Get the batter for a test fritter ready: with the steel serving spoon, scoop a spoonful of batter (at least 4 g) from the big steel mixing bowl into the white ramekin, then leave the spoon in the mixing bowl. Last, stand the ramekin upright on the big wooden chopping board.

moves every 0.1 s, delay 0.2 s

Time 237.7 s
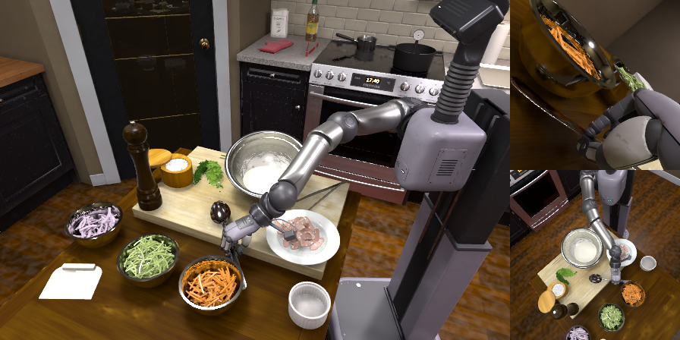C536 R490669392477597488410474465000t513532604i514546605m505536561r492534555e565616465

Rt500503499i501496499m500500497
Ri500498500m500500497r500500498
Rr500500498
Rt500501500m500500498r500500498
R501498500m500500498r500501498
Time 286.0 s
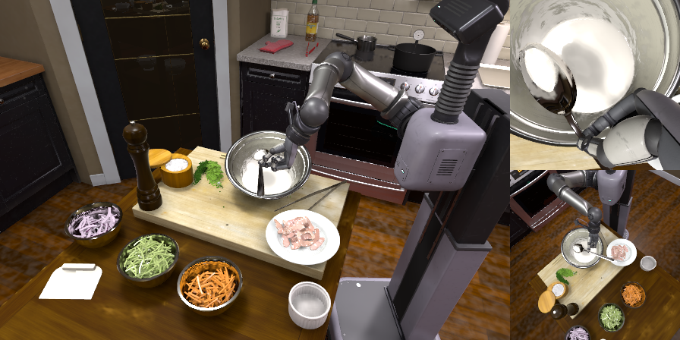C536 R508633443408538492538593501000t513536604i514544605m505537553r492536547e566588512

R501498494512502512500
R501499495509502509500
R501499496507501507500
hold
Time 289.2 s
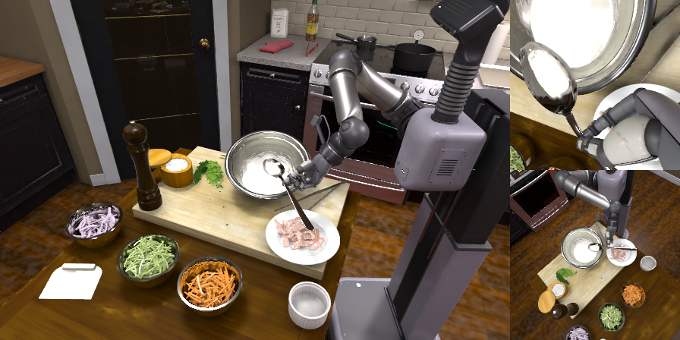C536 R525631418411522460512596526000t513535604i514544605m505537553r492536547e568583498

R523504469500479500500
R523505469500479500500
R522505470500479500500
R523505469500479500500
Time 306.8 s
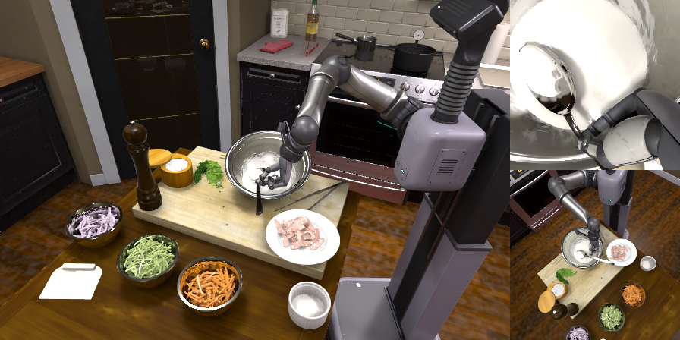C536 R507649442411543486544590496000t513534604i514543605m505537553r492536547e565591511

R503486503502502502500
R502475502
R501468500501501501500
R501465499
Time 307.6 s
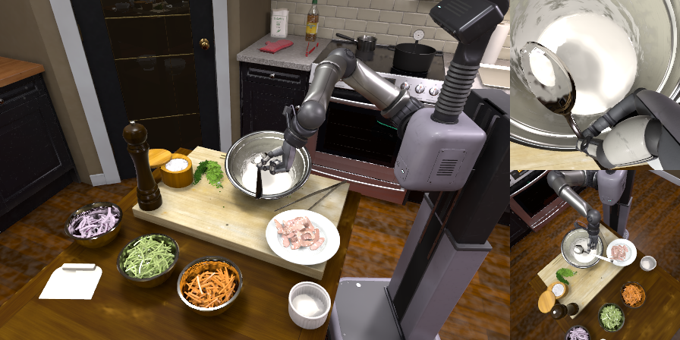C536 R508635443408539491539592498000t513534604i514543605m505537553r492536547e568585511

R501497493513502514500
R501499493513502514500
R501499494513502514500
R501499496511502511500
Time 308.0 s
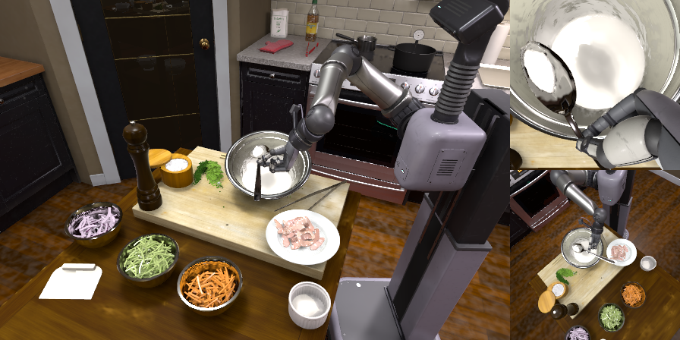C536 R507632442404527497526596510000t513534604i514543605m505537553r492536547e570581505

R501499497508501508500
hold
hold
hold
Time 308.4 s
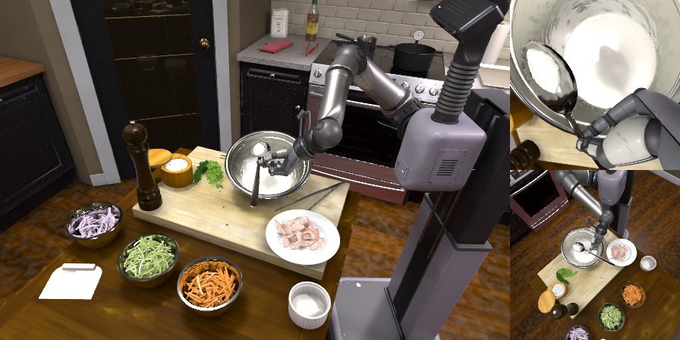C536 R507632440401515501515597521000t513534604i514543605m505537553r492536547e571579497

hold
hold
hold
hold
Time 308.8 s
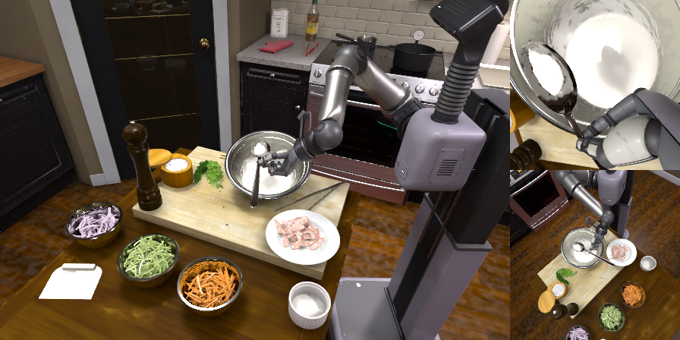C536 R507631440401514501514597522000t513534604i514543605m505537553r492536547e571579497

hold
hold
hold
hold
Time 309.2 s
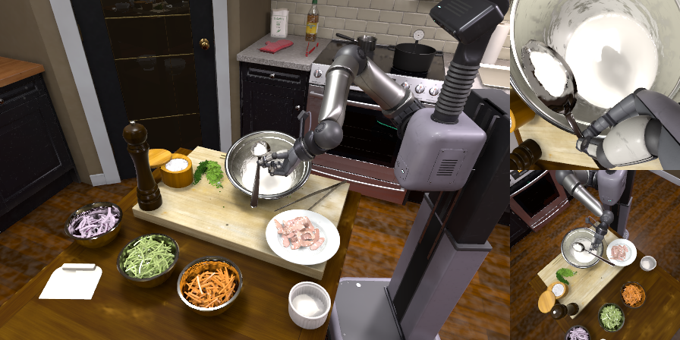C536 R507632440401514501514597522000t513534604i514543605m505537553r492536547e571579497

hold
hold
hold
R503499497500499500500
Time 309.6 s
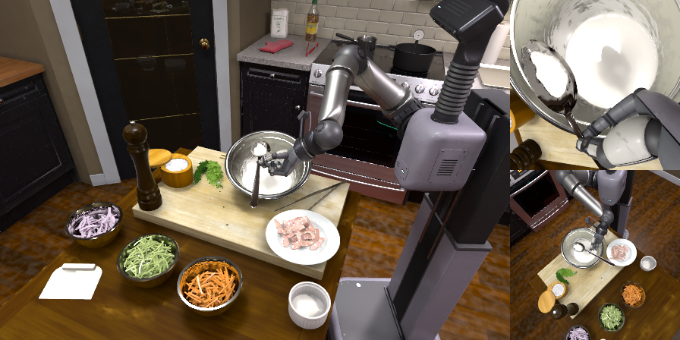C536 R507632440401514501514597522000t513534604i514543605m505537553r492536547e571579497

R505499494500497500500
R509498488500494500500
R513498482499490500500
R519497475499486501500
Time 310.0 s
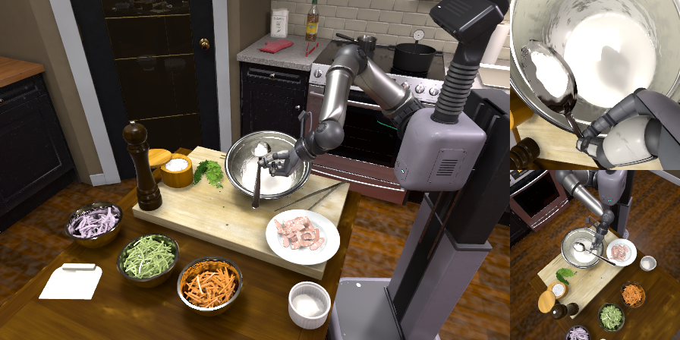C536 R509631439401514498513597522000t513534604i514543605m505537553r492536547e572578497

R523497470498483501500
R525497467498481501500
R526497465498479500500
R525499465499479500500
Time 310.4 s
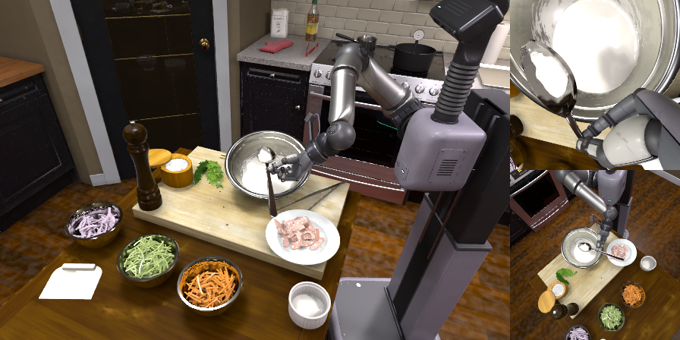C536 R515631430402513483509597522000t513534604i514543605m505537553r492536547e572577497

R525499466499479500500
R524501467499479500500
R524502468499479500500
R523503468500478500500
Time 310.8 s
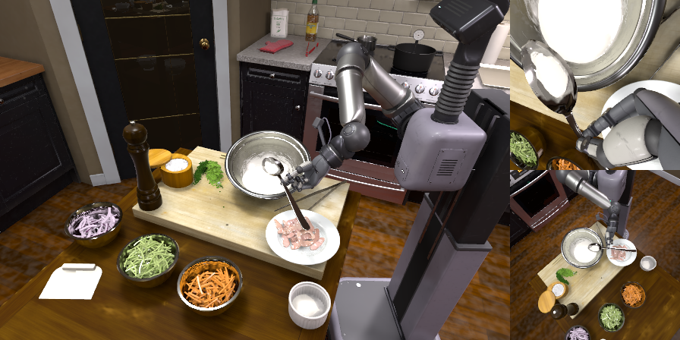C536 R523630418410512459504597522000t513534604i514543605m505537553r492536547e573577496

R523504469500478500500
R523505469500479500500
R522505470500479500500
R522506470500479500500
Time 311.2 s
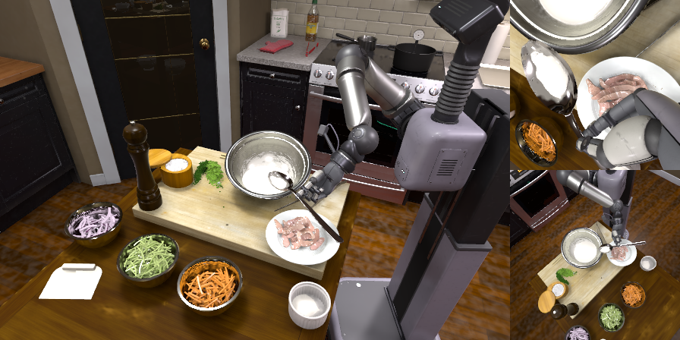C536 R532631407423512438498598522000t513534604i514543605m505537553r492536547e572578495

R522506470500479500500
R522507469500479500500
R521509468500479500500
R520511467500479500500
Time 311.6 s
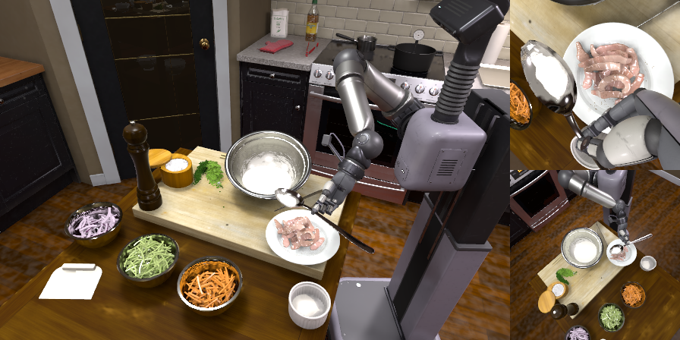C536 R540634396440512421493598520000t513534604i514543605m505537553r492536547e570580493

R520514467500479500500
R519517466500479500500
R519520466500479500500
R518522465500479500500
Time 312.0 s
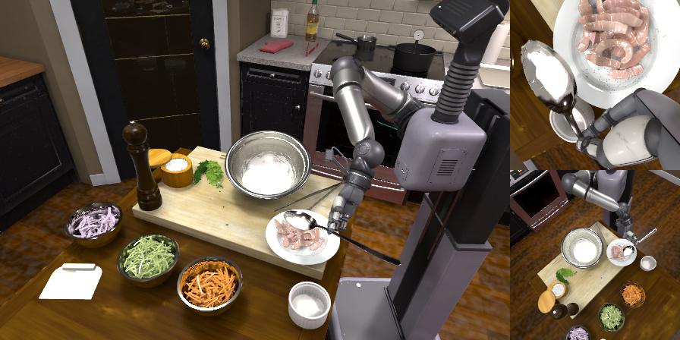C536 R548638384462512408488598518000t513534604i514543605m505537553r492536547e568584489

R517523464500480500500
R516523465500481500500
R516522468500482500500
R513518473500485500500
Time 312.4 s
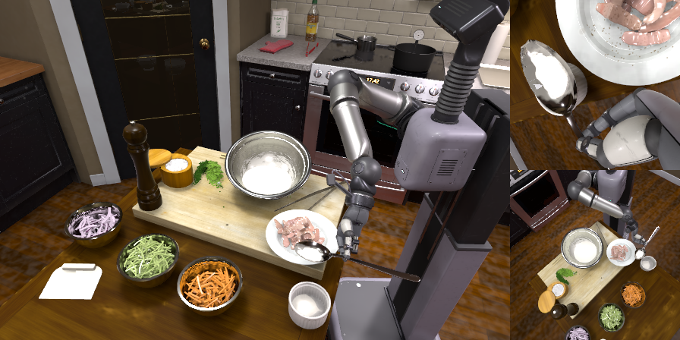C536 R555646370488512401484598514000t513534604i514543605m505537553r492536547e565593479

R511514478500488500500
R508510485500491500500
R506507490500494500500
hold
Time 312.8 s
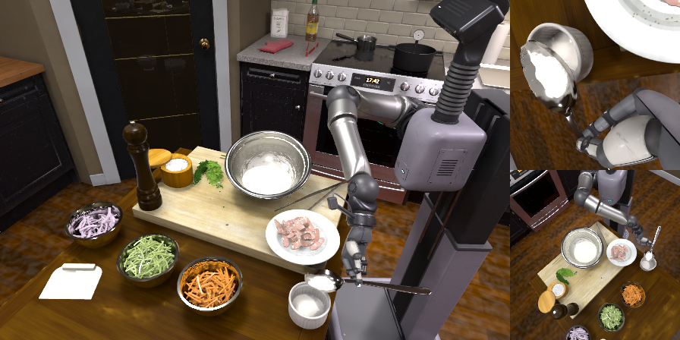C536 R559652362503512401482598512000t513534604i514543605m505537553r492536547e565600474

hold
hold
hold
hold
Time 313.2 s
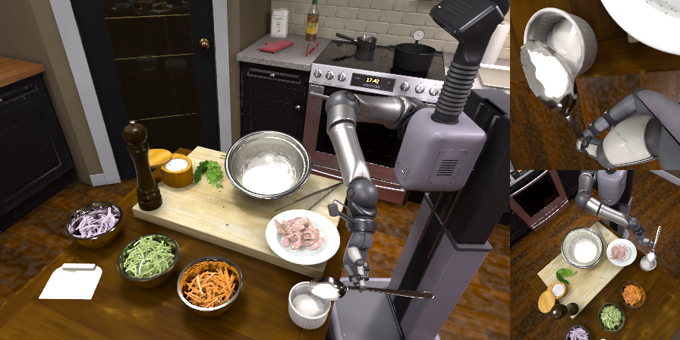C536 R560653361506512401482598511000t513534604i514543605m505537553r492536547e564603472

hold
R500499501
hold
hold
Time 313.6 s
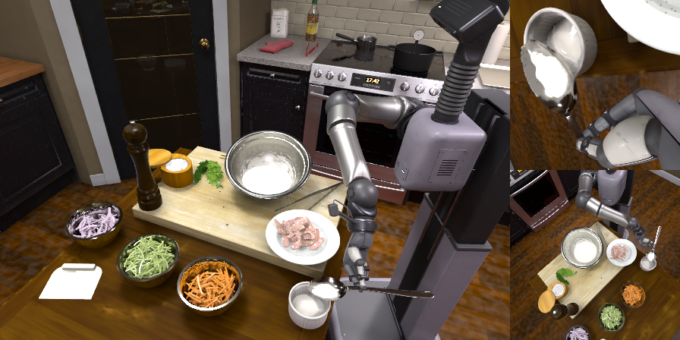C536 R561653361506512401482598511000t513534604i514543605m505537553r492536547e564603472

hold
R500497499500501497500
R500494498500502493500
R499490497501504487500
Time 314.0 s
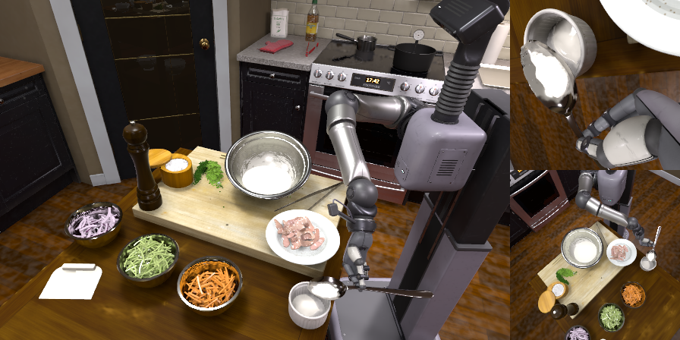C536 R560653361506512401482598511000t513535604i514543605m505537553r492536547e564603472

R499487496501505482500
R498485495501505479500
R498484495501506478500
R497484495500506477500
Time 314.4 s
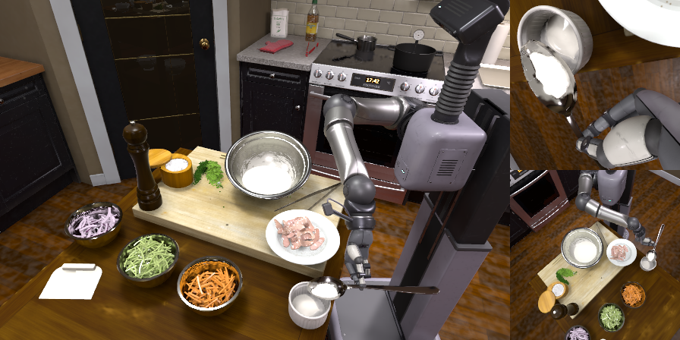C536 R560650360504512401498599512000t513534604i514543605m505537553r492536547e563606473

R496485495500506478500
R494485496499506478500
R492485496498506478500
R491486497497506478500
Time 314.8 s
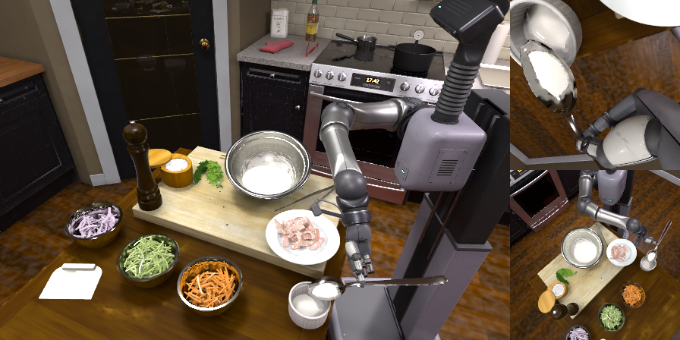C536 R558645358500513401525596512000t513534604i514543605m505537553r492536547e562612472

R489487498496506478500
R488487498496507479500
R488487499496507479500
R488488498496507479500
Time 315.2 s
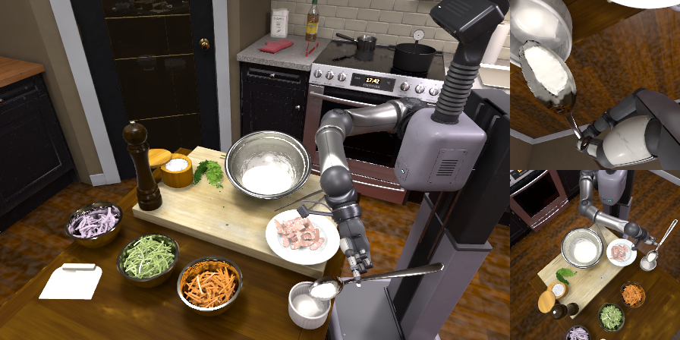C536 R554640357495510401553584506000t513534604i514543605m505537553r492536547e562618470

R489488498496506480500
R491491499497505484500
R494493500498503489500
R497496500
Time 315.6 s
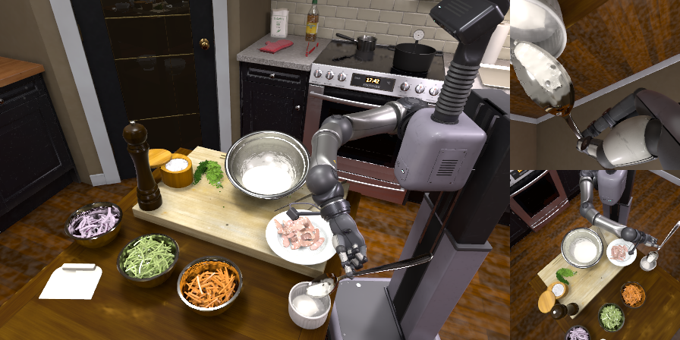C536 R550636356491508401570571499000t512535604i514543605m505537553r492536547e563621469

R499498500499501498500
hold
R501499500
R501499500500500500500t504524488i505475485
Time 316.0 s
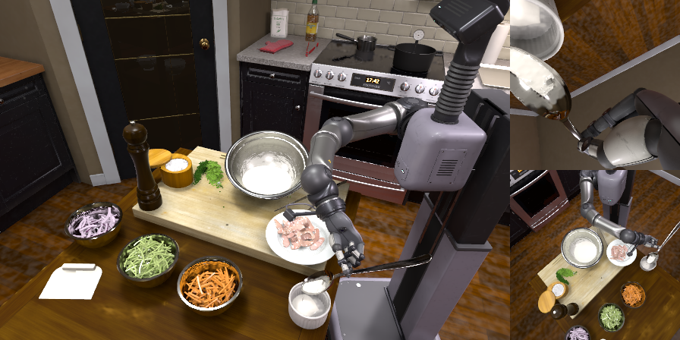C536 R548635356489507401575566496000t511535604i514543605m505537553r492536547e563622469

hold
hold
hold
hold
